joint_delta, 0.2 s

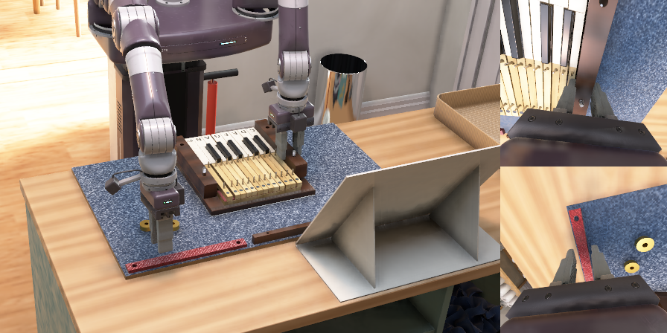R joints 9 76 8 37 2 50 -100, 655 -282 917, 15 0 -99, -99 0 -15, 31. L joints -14 35 34 87 -6 26 19, 444 107 930, -2 5 -100, 0 100 5, 30. Torso joints 806. Base. Camera 1899 -732 1919, -76 39 -53, 42 91 6

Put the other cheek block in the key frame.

L500505502497498497503470 B500500500
